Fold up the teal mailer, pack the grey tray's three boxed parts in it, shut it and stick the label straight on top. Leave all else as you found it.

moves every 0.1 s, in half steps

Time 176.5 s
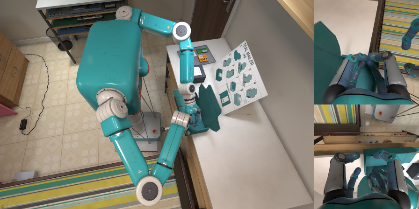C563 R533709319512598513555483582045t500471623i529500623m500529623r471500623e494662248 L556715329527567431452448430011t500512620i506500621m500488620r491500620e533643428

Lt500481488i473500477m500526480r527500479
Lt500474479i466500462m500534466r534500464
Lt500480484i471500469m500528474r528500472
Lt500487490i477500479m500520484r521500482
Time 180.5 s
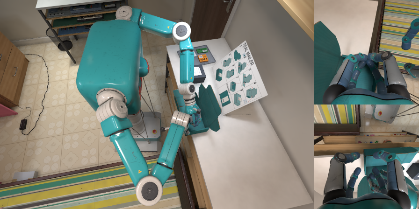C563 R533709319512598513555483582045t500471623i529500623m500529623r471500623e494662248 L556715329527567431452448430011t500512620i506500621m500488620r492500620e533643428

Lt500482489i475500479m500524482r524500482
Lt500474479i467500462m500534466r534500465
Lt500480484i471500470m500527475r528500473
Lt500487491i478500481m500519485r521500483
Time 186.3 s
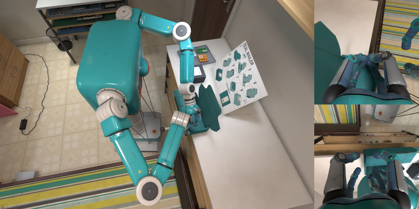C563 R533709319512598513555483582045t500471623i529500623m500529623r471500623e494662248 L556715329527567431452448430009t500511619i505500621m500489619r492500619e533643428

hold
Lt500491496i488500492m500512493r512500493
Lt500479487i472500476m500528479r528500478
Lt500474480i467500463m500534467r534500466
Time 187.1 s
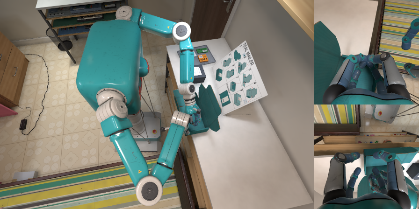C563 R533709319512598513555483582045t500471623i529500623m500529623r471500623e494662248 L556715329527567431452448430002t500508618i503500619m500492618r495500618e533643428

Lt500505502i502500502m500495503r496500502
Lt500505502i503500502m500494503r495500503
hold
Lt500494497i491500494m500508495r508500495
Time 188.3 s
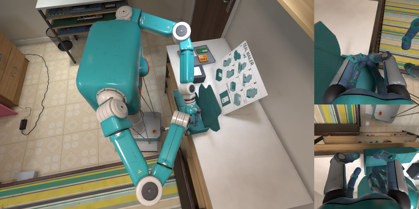C563 R533709319512598513555483582045t500471623i529500623m500529623r471500623e494662248 L556715329527567431452448430009t500511619i505500621m500489620r492500620e533643428

hold
Lt500489495i484500489m500515491r515500490
Lt500478485i470500472m500530475r530500474
Lt500475480i467500463m500533468r533500466
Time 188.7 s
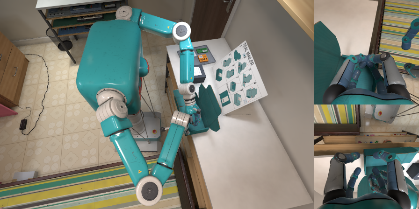C563 R533709319512598513555483582045t500471623i529500623m500529623r471500623e494662248 L556715329527567431452448430001t500507618i503500619m500493617r495500617e533643428

Lt500482486i472500473m500525478r526500476
Lt500489491i479500482m500518486r519500485
Lt500495496i487500491m500510494r511500493
Lt500501500i495500498m500501500r502500499
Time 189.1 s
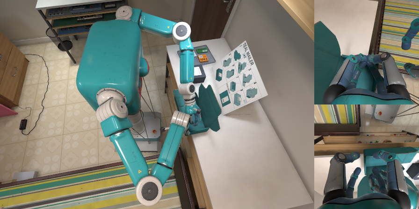C563 R533709319512598513555483582045t500471623i529500623m500529623r471500623e494662248 L556715329527567431452448430003t500508618i503500620m500492618r495500618e533643428

Lt500506502i503500502m500494503r495500503
hold
Lt500503501
Lt500489495i484500489m500515491r515500490
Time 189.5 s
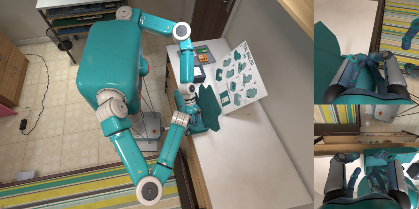C563 R533709319512598513555483582045t500471623i529500623m500529623r471500623e494662248 L556715329527567431452448430012t500513620i505500621m500487620r491500620e533643428

Lt500477485i470500472m500530476r530500474
Lt500474480i467500463m500533467r533500465
Lt500482487i473500473m500525478r526500476
Lt500489492i479500483m500518487r519500485
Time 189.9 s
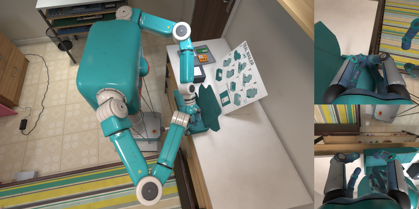C563 R533709319512598513555483582045t500471623i529500623m500529623r471500623e494662248 L556715329527567431452448430000t500507618i503500619m500493618r495500618e533643428

Lt500495496i487500490m500510493r511500492
Lt500501500i496500498m500501500r502500499
Lt500506502i503500502m500494503r495500503
Lr496500502
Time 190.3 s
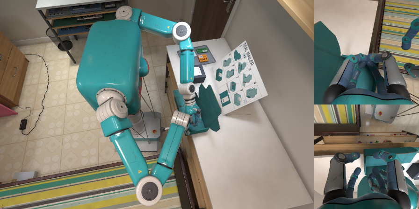C563 R533709319512598513555483582045t500471623i529500623m500529623r471500623e494662248 L556715329527567431452448430009t500512619i505500621m500489620r492500620e533643428

Lt500503501
Lt500491496i487500492m500512493r512500493
Lt500479487i472500476m500528479r528500478
Lt500474479i467500462m500534467r534500465
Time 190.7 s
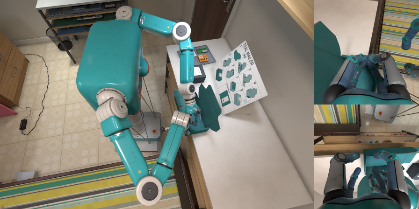C563 R533709319512598513555483582045t500471623i529500623m500529623r471500623e494662248 L556715329527567431452448430002t500508618i503500620m500492618r495500618e533643428

Lt500481485i471500470m500527476r528500473
Lt500488491i478500480m500519485r520500483
Lt500494496i485500489m500512492r513500491
Lt500500499i494500496m500503498r504500497
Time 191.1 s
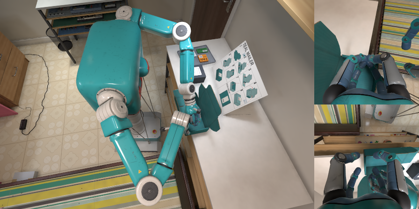C563 R533709319512598513555483582045t500471623i529500623m500529623r471500623e494662248 L556715329527567431452448430002t500508618i503500620m500492618r495500618e533643428

Lt500506502i503500502m500494503r495500502
hold
hold
Lt500492496i487500491m500512493r512500493
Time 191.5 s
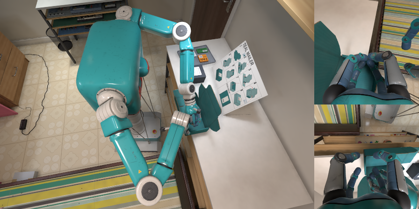C563 R533709319512598513555483582045t500471623i529500623m500529623r471500623e494662248 L556715329527567431452448430012t500513620i505500621m500487620r491500620e533643428

Lt500479487i472500475m500528478r528500478
Lt500474480i467500463m500534467r533500466
Lt500481486i471500471m500526476r527500474
Lt500488491i478500480m500519485r520500483
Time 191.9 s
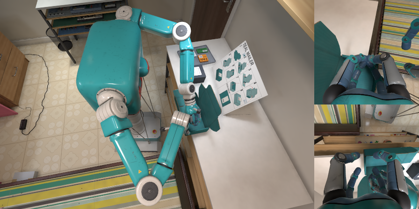C563 R533709319512598513555483582045t500471623i529500623m500529623r471500623e494662248 L556715329527567431452448430001t500507618i503500619m500493617r495500617e533643428

Lt500494495i485500489m500511492r512500491
Lt500500499i494500496m500503498r504500498
Lt500506502i503500502m500494503r495500503
hold
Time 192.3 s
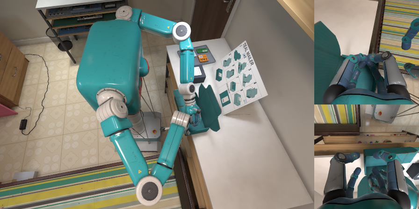C563 R533709319512598513555483582045t500471623i529500623m500529623r471500623e494662248 L556715329527567431452448430009t500511619i505500621m500489619r493500619e533643428

hold
Lt500492496i487500492m500512493r512500493
Lt500479488i472500476m500528479r528500478
Lt500474480i467500462m500534467r534500465
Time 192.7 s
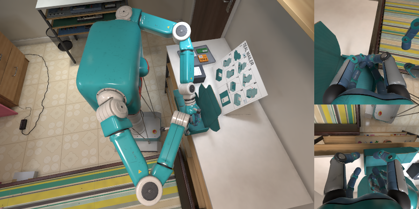C563 R533709319512598513555483582045t500471623i529500623m500529623r471500623e494662248 L556715329527567431452448430001t500507618i503500620m500493618r495500618e533643428

Lt500481485i471500470m500526476r528500473
Lt500488491i478500480m500519485r520500483
Lt500494496i485500489m500512492r513500491
Lt500500499i494500496m500503498r504500497
Lt500506502i503500502m500494503r495500502
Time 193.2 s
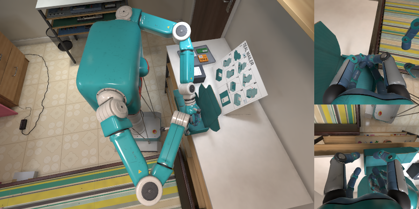C563 R533709319512598513555483582045t500471623i529500623m500529623r471500623e494662248 L556715329527567431452448430003t500508618i503500620m500492618r494500618e533643428

hold
hold
Lt500492496i488500492m500512493r512500493
Lt500480487i472500475m500528479r528500478
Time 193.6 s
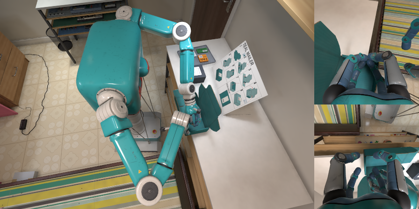C563 R533709319512598513555483582045t500471623i529500623m500529623r471500623e494662248 L556715329527567431452448430008t500511619i504500620m500489619r493500619e533643428

Lt500474480i467500462m500534467r534500465
Lt500481486i471500471m500526476r527500474
Lt500488492i478500481m500519485r520500484
Lt500494496i485500489m500512492r512500491
Lt500500499i494500496m500503498r504500497
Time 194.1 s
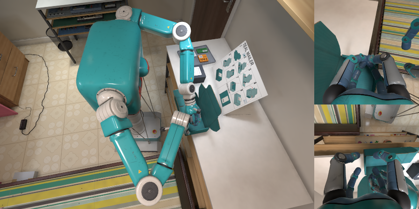C563 R533709319512598513555483582045t500471623i529500623m500529623r471500623e494662248 L556715329527567431452448430001t500507617i503500620m500493618r495500618e533643428

Lt500506502i503500502m500494503r495500503
hold
hold
Lt500491495i486500490m500513492r513500491
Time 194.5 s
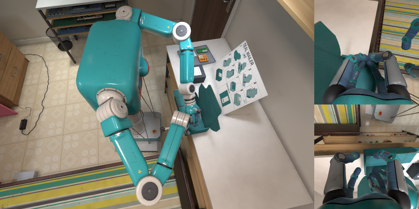C563 R533709319512598513555483582045t500471623i529500623m500529623r471500623e494662248 L556715329527567431452448430012t500513619i506500621m500487620r491500620e533643428

Lt500479486i471500474m500529477r529500475
Lt500475480i467500463m500533467r533500465
Lt500482487i472500473m500526478r527500476
Lt500489492i478500482m500518486r520500484
Lt500495497i486500490m500511493r512500492
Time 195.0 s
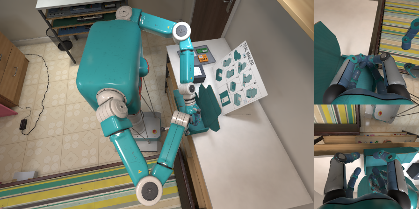C563 R533709319512598513555483582045t500471623i529500623m500529623r471500623e494662248 L556715329527567431452448430001t500507617i503500619m500493617r495500618e533643428

Lt500501500i495500497m500502499r503500498
Lt500506503i503500503m500494503r495500503
Lt500505502
Li502500501
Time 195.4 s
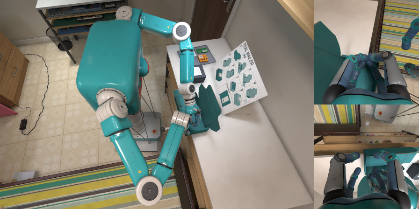C563 R533709319512598513555483582045t500471623i529500623m500529623r471500623e494662248 L556715329527567431452448430011t500512619i505500622m500488620r491500620e533643428

Lt500492496i487500491m500512494r512500493
Lt500479487i472500474m500528479r528500477
Lt500474480i467500462m500534467r534500465
Lt500481486i471500471m500527476r528500474
Lt500488491i478500481m500519485r521500483
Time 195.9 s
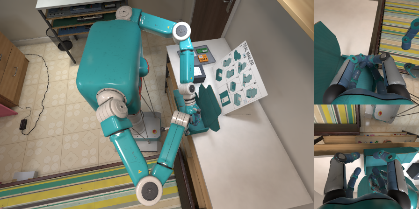C563 R533709319512598513555483582045t500471623i529500623m500529623r471500623e494662248 L556715329527567431452448430000t500506617i503500619m500493618r495500618e533643428

Lt500494495i485500489m500511492r513500490
Lt500500499i494500496m500503498r504500497
Lt500506502i503500502m500494502r495500502
Lm500495502
Lm500496502r497500502
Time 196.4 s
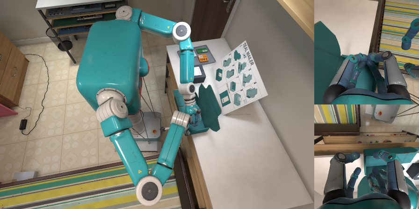C563 R533709319512598513555483582045t500471623i529500623m500529623r471500623e494662248 L556715329527567431452448430010t500512619i505500621m500488619r492500619e533643428

Lt500492496i487500492m500511494r512500493
Lt500480488i472500476m500527480r528500478
Lt500474480i467500462m500534467r534500465
Lt500481486i471500471m500527477r528500474
Lt500488491i478500480m500519485r520500483
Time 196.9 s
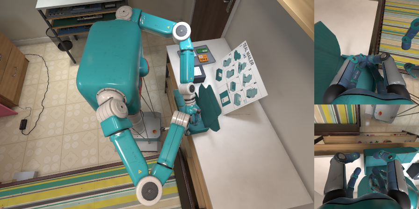C563 R533709319512598513555483582045t500471623i529500623m500529623r471500623e494662248 L556715329527567431452448430001t500507617i503500620m500493618r495500618e533643428

Lt500494496i485500489m500512492r513500491
Lt500500499i494500496m500503498r504500497
Lt500506502i503500502m500494503r495500502
hold
Lr497500502
